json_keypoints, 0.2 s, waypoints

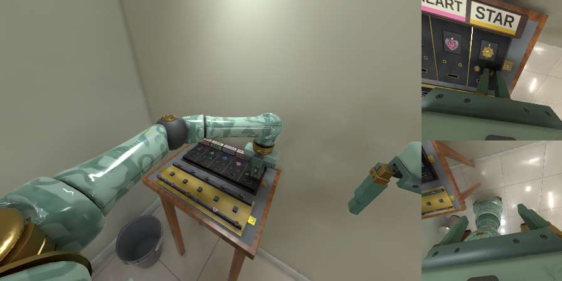R 418 -145 214, 0 0 -100, 0 -100 0, 110. L 592 105 21, 0 0 -100, -1 -100 0, 13. Base. Head 32 34. Camera 173 48 434, 70 45 -55, 54 -84 0
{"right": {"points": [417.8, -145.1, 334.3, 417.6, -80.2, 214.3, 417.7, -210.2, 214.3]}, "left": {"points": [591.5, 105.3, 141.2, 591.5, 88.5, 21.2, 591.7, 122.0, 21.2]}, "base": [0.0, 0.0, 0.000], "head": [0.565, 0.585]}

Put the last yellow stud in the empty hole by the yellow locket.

{"right": {"points": [417.6, -145.0, 334.4, 417.5, -80.1, 214.3, 417.5, -210.1, 214.4]}, "left": {"points": [592.0, 105.3, 136.6, 592.0, 93.2, 16.6, 592.2, 117.1, 16.6]}, "base": [-0.1, 0.0, 0.000]}
